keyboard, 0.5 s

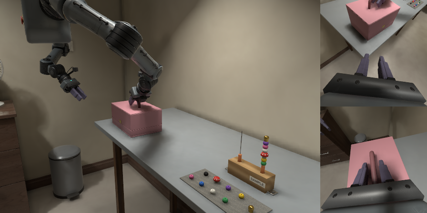R -137 311 1272, -39 63 67, 86 1 51, 33. L -439 305 1358, 69 68 -26, -35 0 -94, 29. Base. Camera 453, 0 26 97, 100 1 0

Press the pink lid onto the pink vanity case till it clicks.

R> d8 r38 s13 z61
